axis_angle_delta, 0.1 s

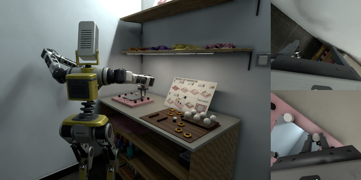R 609 -335 66, 29 2 -96, 9 -100 1, 26. L 393 287 169, 12 32 -94, 94 -34 0, 110. Base. Camera -1018 -482 493, 96 14 -22, 14 -99 -1

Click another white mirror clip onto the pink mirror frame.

right rotation: 0.96 0.20 0.20 0.2; gripper: 0.0
left position: 0.0 0.0 0.0
base: 0.0 0.0 0.0
